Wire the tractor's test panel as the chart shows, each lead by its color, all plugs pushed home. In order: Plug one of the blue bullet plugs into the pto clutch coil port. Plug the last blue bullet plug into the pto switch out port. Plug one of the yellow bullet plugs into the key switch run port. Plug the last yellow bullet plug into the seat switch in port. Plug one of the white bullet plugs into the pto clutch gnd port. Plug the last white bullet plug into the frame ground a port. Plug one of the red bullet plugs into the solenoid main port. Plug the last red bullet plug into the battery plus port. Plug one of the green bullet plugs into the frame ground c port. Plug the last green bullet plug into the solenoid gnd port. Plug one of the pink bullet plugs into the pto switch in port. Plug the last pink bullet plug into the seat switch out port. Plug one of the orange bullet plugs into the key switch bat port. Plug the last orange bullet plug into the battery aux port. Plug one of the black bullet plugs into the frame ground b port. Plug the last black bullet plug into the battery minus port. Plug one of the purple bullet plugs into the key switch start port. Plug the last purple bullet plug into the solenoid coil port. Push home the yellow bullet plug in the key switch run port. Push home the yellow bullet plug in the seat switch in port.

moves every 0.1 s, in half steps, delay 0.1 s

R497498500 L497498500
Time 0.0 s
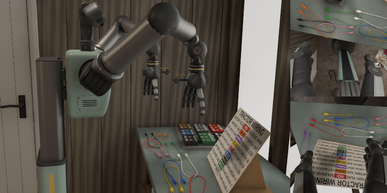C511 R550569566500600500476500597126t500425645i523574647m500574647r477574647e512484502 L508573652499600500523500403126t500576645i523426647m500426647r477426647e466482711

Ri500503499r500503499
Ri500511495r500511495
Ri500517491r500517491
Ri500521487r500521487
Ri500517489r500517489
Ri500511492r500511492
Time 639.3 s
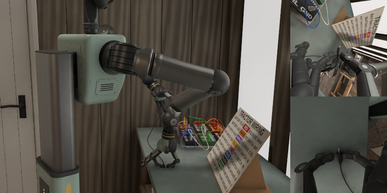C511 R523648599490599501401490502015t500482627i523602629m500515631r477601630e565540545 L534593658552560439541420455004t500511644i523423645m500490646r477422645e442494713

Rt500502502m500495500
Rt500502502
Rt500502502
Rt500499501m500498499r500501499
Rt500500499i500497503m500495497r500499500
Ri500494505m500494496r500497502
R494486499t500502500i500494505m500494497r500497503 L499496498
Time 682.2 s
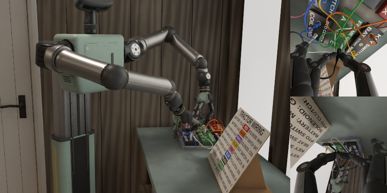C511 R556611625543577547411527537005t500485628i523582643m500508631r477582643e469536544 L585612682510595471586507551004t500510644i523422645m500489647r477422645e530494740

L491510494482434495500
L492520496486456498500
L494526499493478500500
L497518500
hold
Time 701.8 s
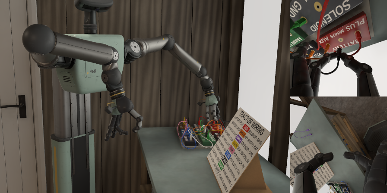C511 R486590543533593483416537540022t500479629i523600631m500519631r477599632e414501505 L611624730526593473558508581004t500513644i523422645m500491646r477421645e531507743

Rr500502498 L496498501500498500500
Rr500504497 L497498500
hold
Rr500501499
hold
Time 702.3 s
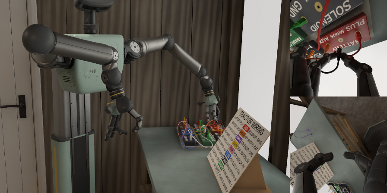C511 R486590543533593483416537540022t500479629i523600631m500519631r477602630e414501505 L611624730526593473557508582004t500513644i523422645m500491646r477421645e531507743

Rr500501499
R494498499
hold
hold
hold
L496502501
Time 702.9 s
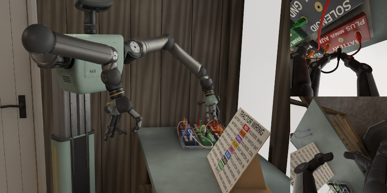C511 R486590543533593483416537540022t500479629i523600631m500519631r477601631e414501505 L611624730526593473557508582004t500513644i523422645m500491646r477421645e531507743

L492506503
L491512504503502498500
L491514504
L493512500502500499500
L496508501
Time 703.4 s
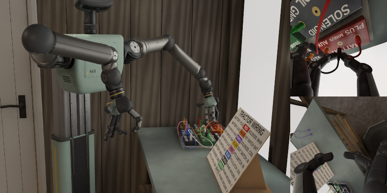C511 R486590543533593483416537540022t500479629i523600631m500519631r477601631e414501505 L610627731527593474558506581004t500513644i523422645m500491646r477421645e532508742

L496508501
L498508501
L498508501
L496506501
L496504501
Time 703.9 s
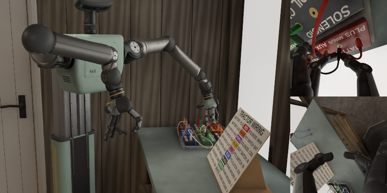C511 R486590543533593483416537540022t500479629i523600631m500519631r477601631e414501505 L610630731527593474558506582004t500512644i523422645m500491646r477421645e532510742

hold
hold
R498500501 L497508500502500499500
L497514500
L496518498
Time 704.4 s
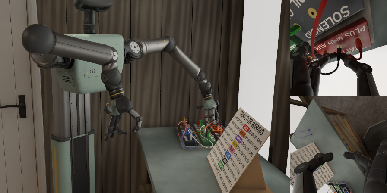C511 R486590543533593483416537540022t500479629i523600631m500519631r477601631e414501505 L610631731528593475558505582004t500512644i523422645m500490646r477421645e533511742

L497518500
L496520501
L496522501
hold
L497512500
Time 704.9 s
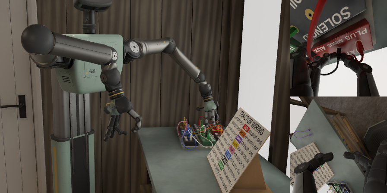C511 R485590543533593483416537540022t500479629i523600631m500519631r477601631e414502505 L610633731528593475558504582004t500512643i523422645m500490646r477421645e533512741

L497506500
L496500501
L496500501
hold
hold
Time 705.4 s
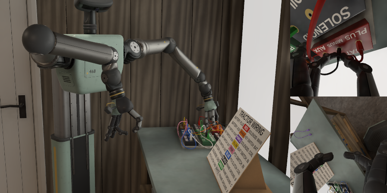C511 R486590543533593483416537540022t500479629i523600631m500519631r477601631e414501505 L610633731527593475558505582004t500512643i523422645m500490646r477421645e533512742

Lt500475486r500501500
L497500500t500482491i500493497m500529483r500495497
Lt500496498i500483490m500509495r500486492
Lt500507501i500482489m500493500r500486492
Lt500509502i500486491m500491501r500487491
Lt500509502i500488491m500491501r500488491
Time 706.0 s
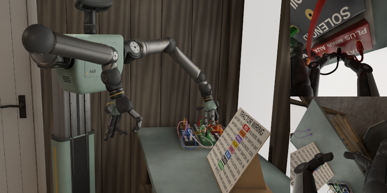C511 R486590543533593483416537540022t500479629i523600631m500519631r477601631e414501505 L610633731527593475558505582010t500515644i523407637m500487645r477409638e533512742

Lt500507501m500495501r500490492
Lt500505501m500499500
L496492501
L496470501
L497440500
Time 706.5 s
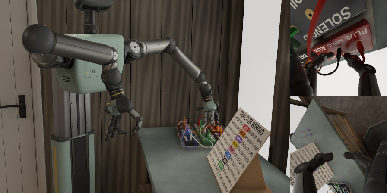C511 R486590543533593483416537540022t500479629i523600631m500519631r477601631e414501505 L609632731527593475558505582024t500522645i523398629m500481646r477398629e532510742

L497408495t500500499
L494388487t500498499
L487386468
L480398443502498499500t500498500
L476412424503498498500
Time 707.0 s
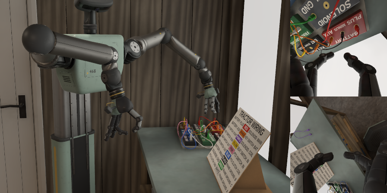C511 R486590543533593483416537540022t500479629i523600631m500519631r477601631e414501505 L608607726528593476557504582023t500522645i523398629m500481646r477397629e523492744

L473428409505498497500
L470446397505498497500
L465462390506498498500
L464478386506498498500
L464490386505498497500
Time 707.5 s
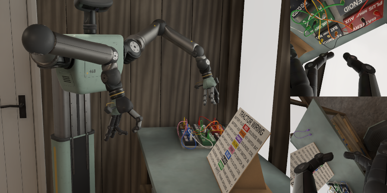C511 R486590543533593483416537540022t500479629i523600631m500519631r477601631e414501505 L601591699531593481555498583022t500520645i523398629m500481646r477397629e521485743

L464496386505498497500
L464496386505498497500e553558485
L466498388503498498500
L466498392504498499500
L475498425504498499500
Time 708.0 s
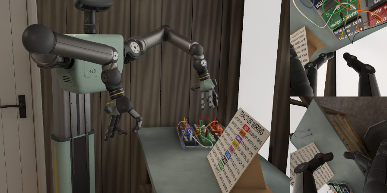C511 R486590543533593483416537540022t500479629i523600631m500519631r477601631e414501505 L592591669534593486554493584022t500520645i523398629m500481646r477397629e535502739

L486498463
L490498482
L490498485
L491498484
L491500484
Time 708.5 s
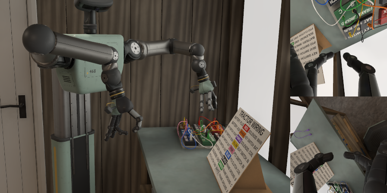C511 R486590543533593483416537539022t500479629i523600631m500519631r477601631e414501505 L589590659535593488553491584022t500520645i523397629m500481646r477397629e540516735

L491500484502498499500e517544483
L493498483e518534480
L492498481e518520480
L490498482e516510481
L490496482e516502481
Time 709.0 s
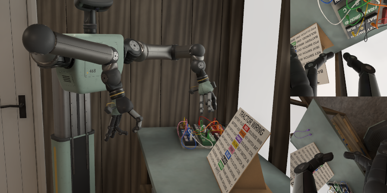C511 R486590543533593483416537540022t500479629i523600631m500519631r477601631e414501505 L588591654535593489552490585022t500520645i523397629m500481646r477397629e544523731

L490498482e516496481
L492498481e516494481
Re501500502 L491498477502500499500e518490477
Re501500502 L488498469e524488468
Re501500502 L488496465e525484466
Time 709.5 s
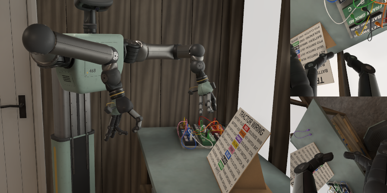C511 R486590543533593483416537540022t500479629i523600631m500519631r477601631e414501505 L586591649536593489552490585022t500520645i523397629m500481646r477397629e548520726

L491496477
hold
hold
hold
hold
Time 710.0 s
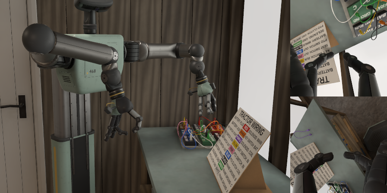C511 R486590543533593483416537540022t500479629i523600631m500519631r477601631e414501505 L585591645536593490552489585022t500520645i523397629m500481646r477397629e550519723

hold
B502496507
B505490519
B509482533
B512476544
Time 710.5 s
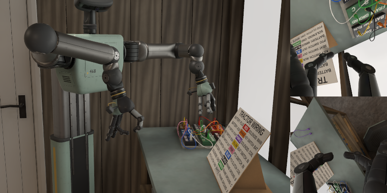C511 R489590543533593484414537536022t500479629i523600631m500519631r477601631e420501501 L584591648536593491549490587022t500520645i523397629m500481646r477397629e544519725

B515470554
B518466563
B520463569
B521461574
B521460576
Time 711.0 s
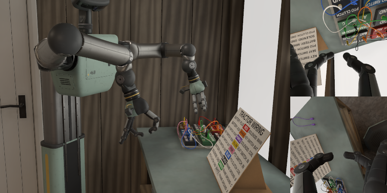C511 R508590540536593493408537514022t500479629i523600631m500519631r477601631e451501484 L574591666537593500525489596022t500520645i523397629m500481646r477397629e517519731

B522460576
B521462573
B519464568
B517468561
B515472553
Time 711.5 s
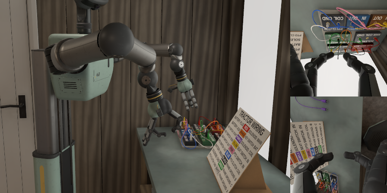C511 R529590543537593503408537489022t500479629i523600631m500519631r477601631e488501474 L559591682536593510499489599022t500520645i523397629m500481646r477397629e487519730

B512477542
B508483530
B504491517
hold
L495498503
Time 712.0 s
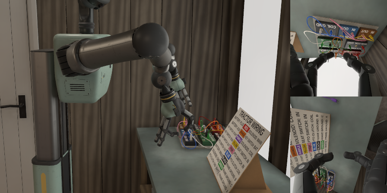C511 R536590546536593507409537480022t500479629i523600631m500519631r477601631e502501473 L552591687535593514489489599022t500520645i523397629m500481646r477397629e475519728

hold
hold
hold
hold
hold
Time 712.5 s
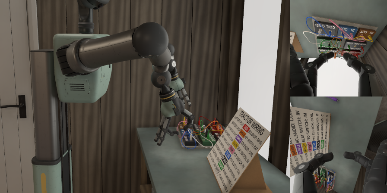C511 R536590546536593507409537480022t500479629i523600631m500519631r477601631e502501473 L552591688535593514489490599022t500520645i523397629m500481646r477397629e476519728

hold
hold
hold
R507504478504508502500
R518510456509520506500
